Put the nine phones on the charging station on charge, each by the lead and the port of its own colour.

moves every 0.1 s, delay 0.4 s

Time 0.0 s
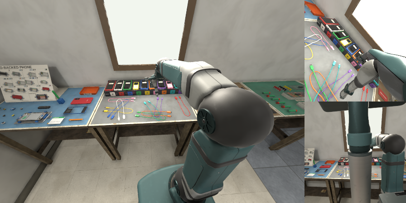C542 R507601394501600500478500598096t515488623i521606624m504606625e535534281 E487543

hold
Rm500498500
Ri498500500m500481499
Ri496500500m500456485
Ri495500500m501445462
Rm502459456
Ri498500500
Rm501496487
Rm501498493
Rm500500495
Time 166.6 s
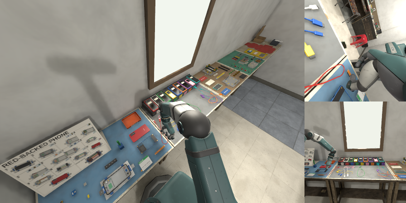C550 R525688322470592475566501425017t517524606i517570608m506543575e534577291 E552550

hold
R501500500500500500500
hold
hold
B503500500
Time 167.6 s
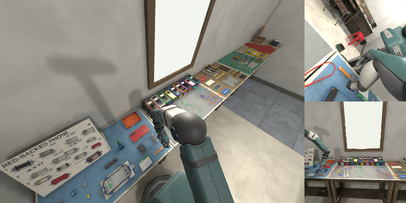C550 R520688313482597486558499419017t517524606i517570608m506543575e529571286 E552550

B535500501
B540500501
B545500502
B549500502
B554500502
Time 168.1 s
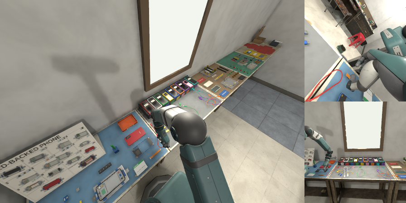C550 R520688313482597486558499419017t517524606i517570608m506543575e527571285 E552550

B558500502
B562500502
B564500502
B567500502
B570500502
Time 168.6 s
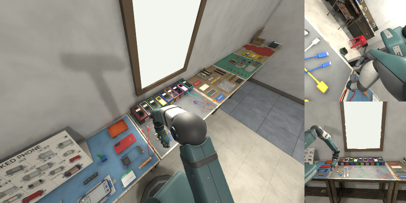C550 R520688313482597486558499419017t517524606i517570608m506543575e529571286 E552550

B573500503
B574500503
B576500503
B577500502
B578500503
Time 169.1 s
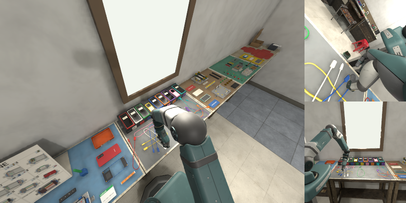C550 R519688313482597486558499419017t517524606i517570608m506543575e528571286 E552550

B578500503
B577500503
B577500502
B576500502
B574500503
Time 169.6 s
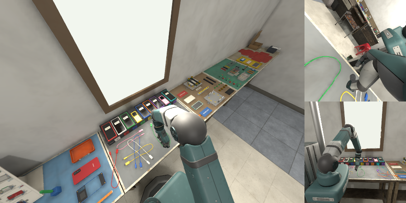C550 R519688313482597486558499419017t517524606i517570608m506543575e525571283 E552550

B572501503
B571501503
B568500501
B565500499
B561500501
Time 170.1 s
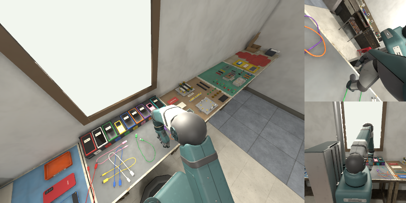C550 R519688313482597486558499419017t517524606i517570608m506543575e526571284 E552550

B558500502
B554500502
B550500502
B545500502
B541500501
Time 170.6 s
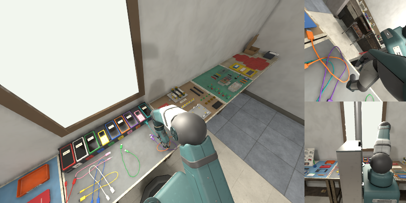C550 R519688313482597486558499419017t517524606i517570608m506543575e528571286 E552550

B536500501
B530500501
B524500501
R499500499 B519500501
B514500500
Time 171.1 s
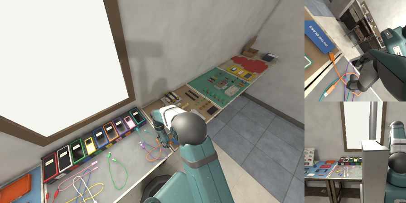C550 R519688313482597486558499419017t517524606i517570608m506543575e527571285 E552550

B509500500
hold
hold
hold
hold
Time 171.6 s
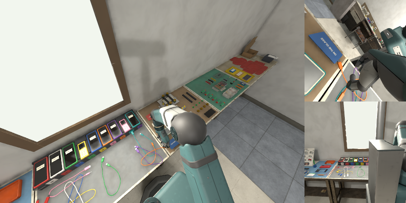C550 R519689313482597486558499419017t517524606i517570608m506543575e528571285 E552550

hold
R509514496502506497500t500501500i500499500
R517528493504512494500t500505499i501495498m500500498
R518534493504513494500t500503499i500497499m500500499
R514530495504510495500t500500501i500500501m500500501
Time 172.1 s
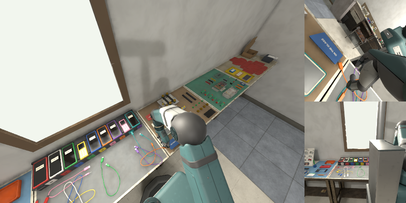C550 R519689313482597486558499419017t517524606i517570608m506543575e528571286 E552550

R507526496t500498501m500500501
R502520499501502499500i500501501
R500514500
R500509500
hold
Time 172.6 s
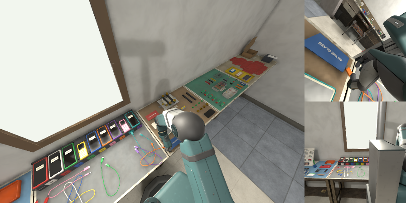C550 R527703310489599494543499410015t517526607i517568608m506543574e531577291 E552550

R500502500
R500501500
Ri500501500
R500501500t500505500i500496501
R500503500
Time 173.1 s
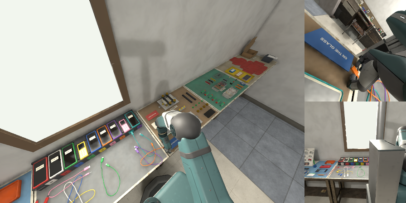C550 R527708311489599494543499410015t517525607i518568607m506543574e530581292 E552550

R500506500
R500507501t500503500i500495501
hold
R500508502
Rt500503500i500496501
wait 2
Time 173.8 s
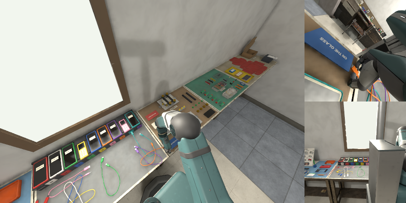C550 R527708311490599494542499409009t517530606i518564607m506543574e530581293 E552550

Rt501503500
hold
R500508502t501501501
Rt501501499i500498500
Rt502509496i502491497m500500497
Rt502515492i503485493
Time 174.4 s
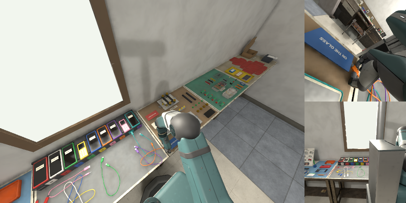C550 R527708311490599494542499409006t517533606i518564607m506543574e530581293 E552550

Rt502516492i503483493m500500497
R501507503m500500497
Rm500500497
R501508503t502515492m500500497
Rm500500497
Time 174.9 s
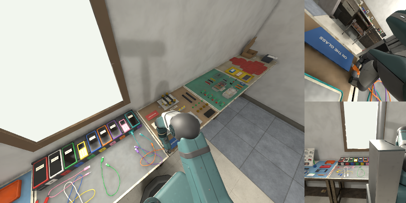C550 R527708310490599494543499409003t518535604i519563605m506543572e530582293 E552550

hold
R500500501500500500500m500500497
R501500502500500501500
R502499502501499502500
R502492501t502514492i501485492m500501498
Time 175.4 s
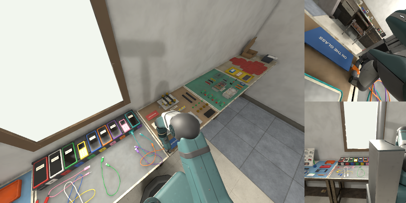C550 R527708311490599494542498409003t518536605i520563606m506543566e530582293 E552550

R501483500501499501500t502513493i501486493
R499471500t501509495i501490495m500501498
R498462499500499500500t500506497i501493497m500501498
R498458499
R498457499500499501500t500508496i500492496m500501500
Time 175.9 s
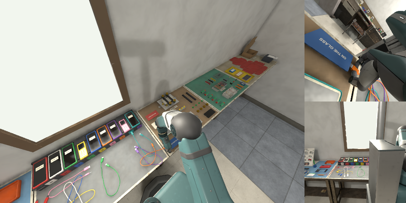C550 R527703310489599495543500410003t518535606i519562607m506544563e530578291 E552550

R498458500t501510494i501490495
R498458500499499500500t501512493i502489494m500500501
R498458499499499500500t502513492i503487493
R498460499t501515491i503485492
R499475500t502516490i503485491
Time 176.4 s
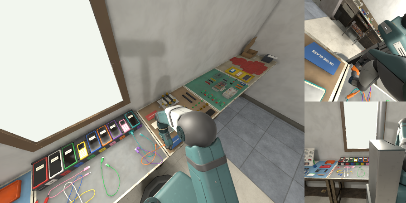C550 R526683310489599495544501410004t518535606i518562607m506545562e532563281 E552550

R500491500t502517490i502483491
Rt501514493i502486493
Rt500510495i502490495m500500499
Rt500508496i502492496
hold
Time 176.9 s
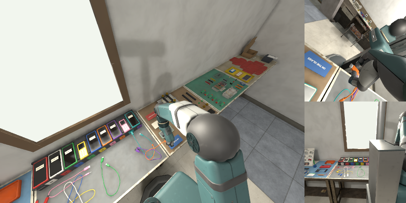C550 R525668310489599495545500411004t518535606i518562607m506545563e534555274 E552550

B499500500
B493500500
B483500500
B471500499
R498500499500499500500 B460500498
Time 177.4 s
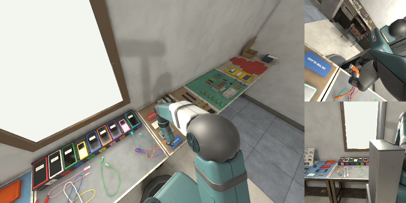C550 R525668310489599494545500411004t518535606i519561608m506545562e534555274 E552550

B450500497
B442500497
B437500497
B433500497
B432500496
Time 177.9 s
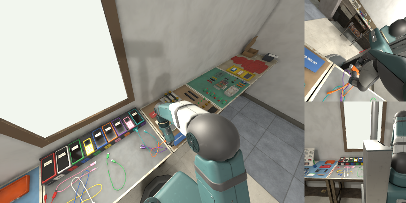C550 R525668310488599494546500411004t518535606i519561608m506545562e536555276 E552550

B432500496
B435500497
R501500500500500500500 B439500497
B446500497
B455500498
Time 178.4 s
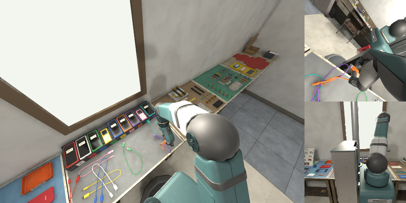C550 R525668310488599494546500411004t518535606i519561608m506545562e537555277 E552550

B466500499
B476500499
B488500499
hold
hold
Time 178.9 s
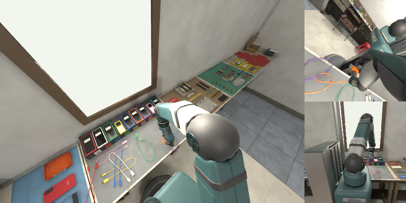C550 R525668310488599494546500411004t518535606i519561608m506545562e534555275 E552550

hold
hold
B500500500
hold
R502498501498497503500
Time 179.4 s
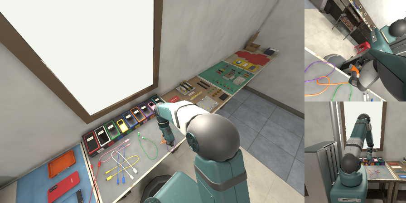C550 R525668310488599494546500411004t518535606i519561608m506545562e534555274 E552550

R504494503495492507500
R506492505493489510500
R507491507491488511500
R507491507491488512500
R507491507493489512500
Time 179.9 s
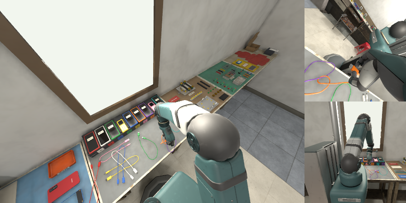C550 R526667311484598490550500414004t518535606i519561608m506545562e535556275 E552550

R507490506499491511500
R507490505507493511500
R507490505513493510500
R506491505515493510500
R506491506515493509500
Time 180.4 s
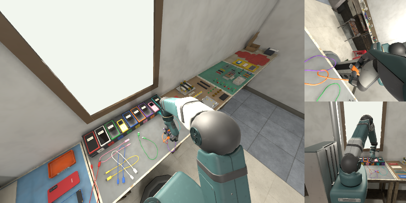C550 R529662314466591476567505426004t518535606i519561608m506545562e539557277 E552550

R506491506515493508500
R507490506516492508500
R507490505516492507500
R506490505516492506500
R506491506516491505500
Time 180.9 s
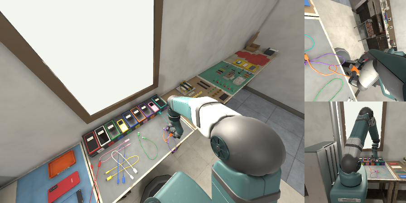C550 R532657317454589492572532438004t518535606i519561608m506545562e544547266 E552550

R506491506516491504500
R506491506517491503500
R506491506517491503500
R507491506516491502500
R507491506516491501500
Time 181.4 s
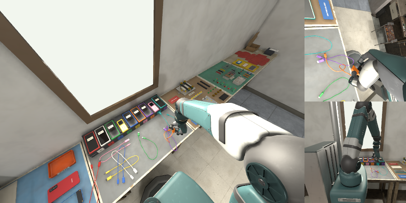C550 R535652321445583509576554463004t517535606i519561608m506545562e548539253 E552550

R507491506517491500500
R507491506517491499500
R507491506517491498500
R507491506516491497500
R508491506516491496500
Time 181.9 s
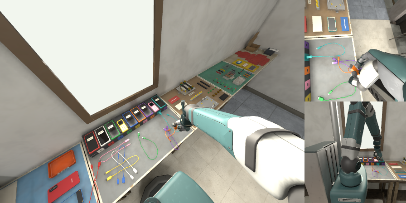C550 R538647325440577524578563494004t517535606i519561608m506545562e550535241 E552550

R508491506517491496500
R507491506517492495500
R507491506516492494500
R507491506516493494500t500507497i501492495m500500501
R507491506516493493500
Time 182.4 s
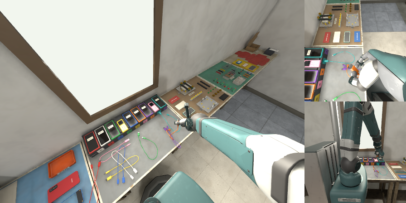C550 R542642329439571536579555526004t517535606i519561608m506545562e551533233 E552550

R507491506516493492500
R507491506516494492500
R507491506516494492500
R507491507516495491500
R507490507516495490500
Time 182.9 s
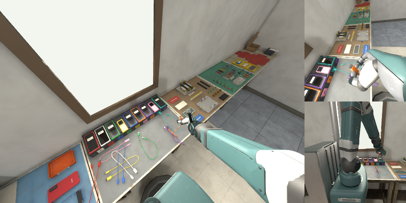C550 R545637332442566548580534550004t517534606i519561607m506545563e552532229 E552550

R507486508512495490500
R508479509505495489500
R510468511499496489500
R511457513496497491500
R511450513495499494500
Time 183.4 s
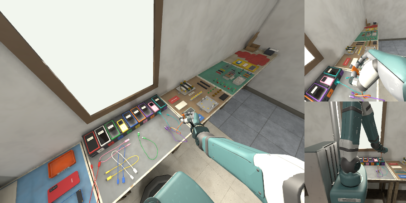C550 R549632336448562559577505563004t517534606i519561607m506545563e552532230 E552550

R510449512
R509449511499502499500
R509448511
R508448511500502500500
R508449511
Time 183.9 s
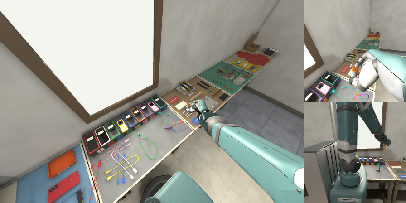C550 R554610343454571554574498567004t517534606i519561607m506545563e552531218 E552550

R509448512500502500500t501509496i501491495
R509448512t501510495i501489494
R507460509t501512494i502488493
R503480504501501500500t502514492i503486492
Rt502516491i503485491
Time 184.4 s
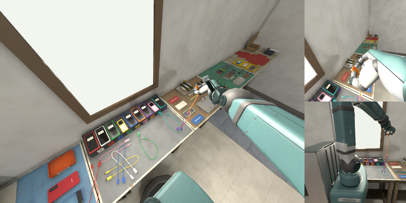C550 R559583349455571555576498565004t517534607i518561607m506545563e551532213 E552550

Rt502518490i503483490
R500500500500500500500
R500500500t503517490
hold
hold
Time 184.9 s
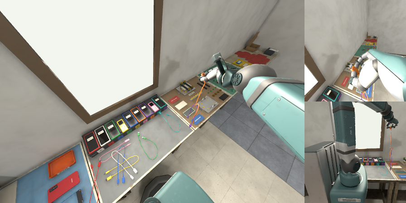C550 R560573351456571556577498564003t517535606i522561607m506545563e551532214 E552550

hold
hold
hold
hold
hold
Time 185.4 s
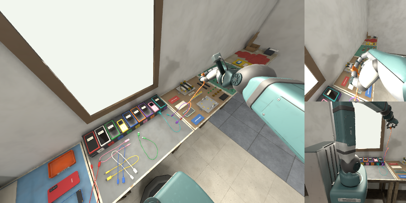C550 R560573351456571555577498564003t516535606i521561608m506545563e551532214 E552550

hold
hold
hold
hold
hold
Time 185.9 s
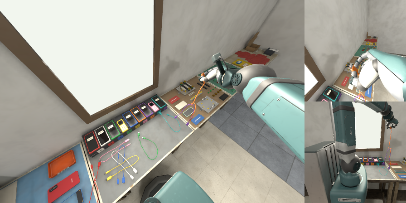C550 R560573351456571555577498564003t516535606i521561608m506545563e551532214 E552550

hold
hold
hold
hold
Rt504517490i501483488
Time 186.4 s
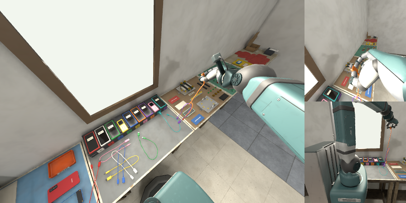C550 R560573351456571555577498564003t516535606i521561608m506545563e551532214 E552550

hold
hold
hold
hold
hold
